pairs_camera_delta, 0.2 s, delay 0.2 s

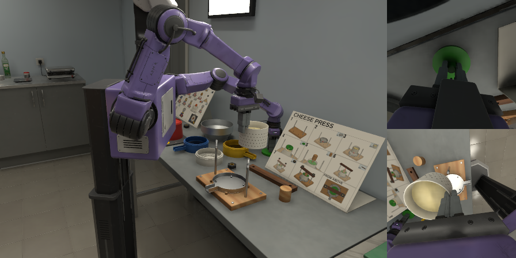R 180 0 1044, -1 95 32, -87 14 -46, 4. L 413 105 1542, -1 95 32, -1 32 -95, 21. Base. Camera 620, 1 -95 -32

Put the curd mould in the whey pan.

R: position x=-61 y=+66 z=+55 rotation rx=+0.1 ry=+0.0 rz=+0.0 grip=-4 | L: position x=+0 y=+0 z=+0 rotation rx=+0.0 ry=+0.0 rz=-0.1 grip=-21 | base forward=+0 left=+0 turn_left=+0.0
